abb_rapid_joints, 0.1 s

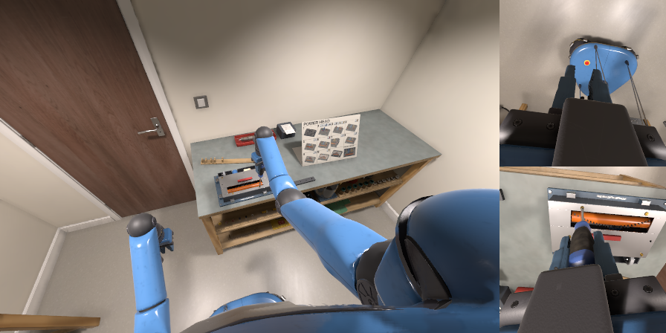R joints 3 41 60 0 -101 161, 663 -242 1057, 1 0 -100, -28 96 0, 30. L joints 3 -2 114 0 -112 -3, 414 235 1005, 0 0 -100, 0 -100 0, 22. Torso joints 844. Base. Head -16 49. Camera 105 -21 1766, 63 -18 -76, -28 -96 0
T_ROB_R: MoveAbsJ [2.6,40.5,60.4,0.0,-100.6,161.3], vmax, fine, tool0;
T_ROB_R: g_MoveTo 29.8;
T_ROB_L: MoveAbsJ [3.2,-1.8,113.7,-0.1,-111.8,-3.3], vmax, fine, tool0;
T_ROB_L: g_MoveTo 21.9;
Set_torso [843.6];
Set_base [0.0,0.0,0.0];
Set_head [-16.0,49.1];

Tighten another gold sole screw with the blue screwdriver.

T_ROB_R: MoveAbsJ [2.6,40.6,60.0,0.0,-100.3,167.3], vmax, fine, tool0;
T_ROB_R: g_MoveTo 0.1;
T_ROB_L: MoveAbsJ [3.2,-1.7,113.7,-0.1,-111.8,-3.3], vmax, fine, tool0;
